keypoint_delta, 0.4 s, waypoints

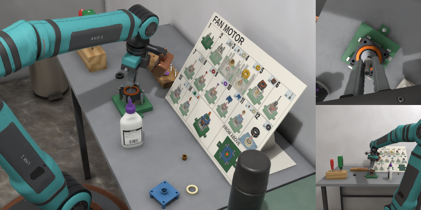R -85 783 1109, -17 98 6, 36 0 93, 14. Camera 889, 0 62 78, 100 0 0

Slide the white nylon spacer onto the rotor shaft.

R499525499504500508499500495
